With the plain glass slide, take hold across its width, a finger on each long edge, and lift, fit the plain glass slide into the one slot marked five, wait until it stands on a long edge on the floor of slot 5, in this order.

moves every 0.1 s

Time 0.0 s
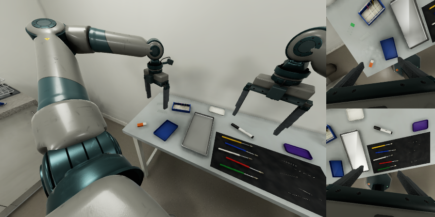C539 R588579328500600500568500427128e626539257 L491591378500600500569500427128e408513360

R500499498 L500499498
B500503500
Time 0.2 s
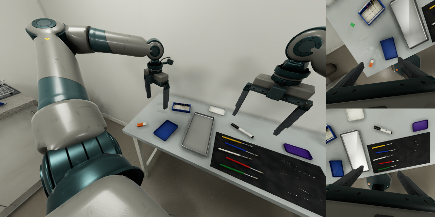C539 R588579328500600500569500427128e626539257 L491591378500600500569500427128e408513360

B500511500
L499499500 B500522500
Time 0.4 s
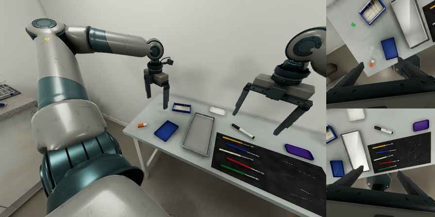C538 R587579328499600500568500427128e626539257 L490591378500600500569500427128e408513360

B500532500
B500542500
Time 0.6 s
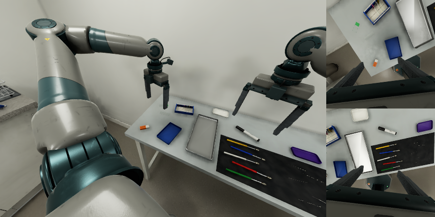C538 R587579328500600500568500427128e627539256 L490591378500600500569500427128e409513359

B500549500
B500555499
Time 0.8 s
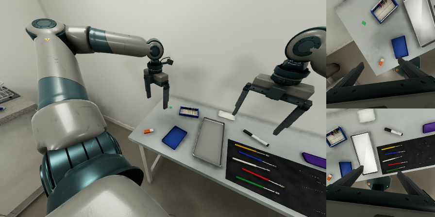C538 R587579328500600500569500427128e628539255 L490591378500600500569500427128e410513358

B500559499
B500561500
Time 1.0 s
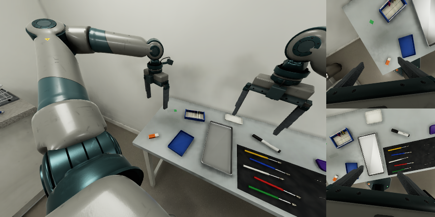C538 R587579328500600500569500427128e626539257 L490591378500600500569500427128e408513360

B500560500
B500558500
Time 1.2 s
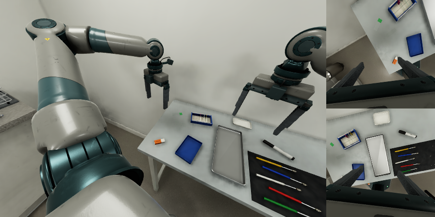C539 R588579328500600500568500427128e629539255 L491591378500600500569500427128e410513357

B500553500
B500547500
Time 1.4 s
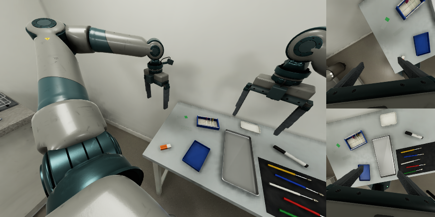C539 R588579328500600500569500427128e629539254 L491591378500600500569500427128e410513357

B500540499
B500531499
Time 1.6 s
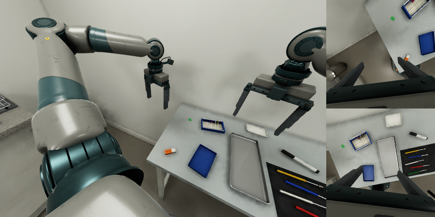C539 R588579327500600500568500427128e628539255 L491591378500600500569500427128e410513358

B500520500
B500509501
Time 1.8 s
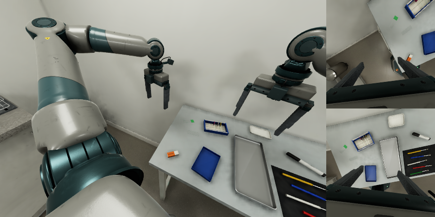C539 R588579327500600500568500427128e627539256 L491591377500600500569500427128e409512359

hold
hold
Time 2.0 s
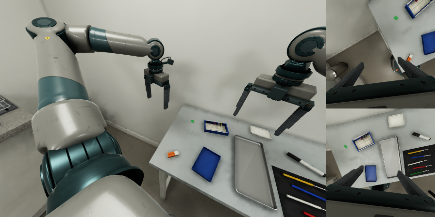C539 R588579327500600500568500427128e627539256 L491591378500600500569500427128e409512360

hold
hold
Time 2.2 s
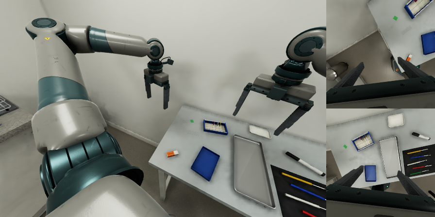C538 R588579328500600500568500427128e626539257 L491591378500600500569500427128e408513360

hold
hold
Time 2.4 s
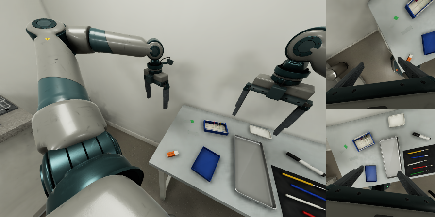C539 R588579328500600500568500427128e626539257 L491591378500600500569500427128e408513359

hold
hold
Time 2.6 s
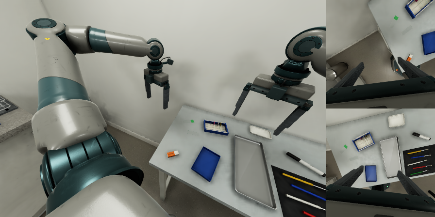C539 R588579328500600500568500427128e626539257 L491591378500600500569500427128e408513360

hold
hold
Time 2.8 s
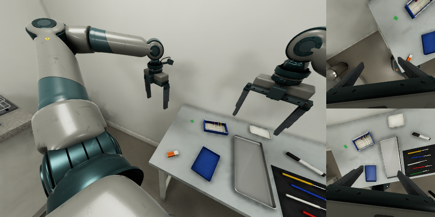C538 R588579328500600500568500427128e626539257 L491591378500600500569500427128e408513360

hold
R495506503500504500460e497497503
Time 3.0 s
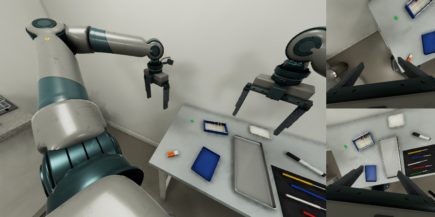C539 R588579328500600500568500427128e626539257 L491591378500600500569500427128e408513360

R490513508500509500460e494492505
R483522514500514500460e489488510
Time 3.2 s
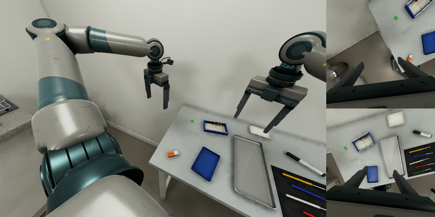C538 R586582330500600500563500423088e625538258 L491591378500600500569500427128e408513360

R478528518500518500460e485493515
R476532521501520500460
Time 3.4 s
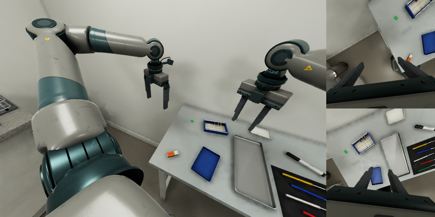C538 R581588334500600499554499416046e623535260 L491591378500600500569500427128e408513360

R476533522501521500488
R476533522501521500500
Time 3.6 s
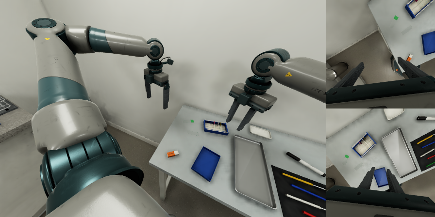C539 R577594338500600499542499409044e620537264 L491591378500600500569500427128e408513360

R475533521501521500500
R475533521501521500500
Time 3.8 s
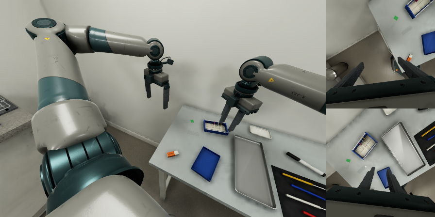C539 R573600342500600499529499404044e616540268 L491591378500600500569500427128e408513360

R475533522501520500500
R475532522501520500500
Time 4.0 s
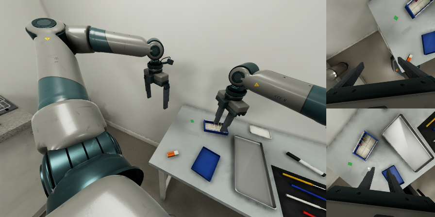C539 R568606346500600499517499401044e612544272 L491591378500600500569500427128e408513360

R475533522501521500500
R475533521501521500500
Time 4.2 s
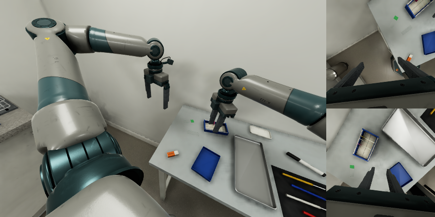C539 R564613351500600499503499400044e607547276 L491591378500600500569500427128e408513360

R475533521501521500500
R476534522501521500500
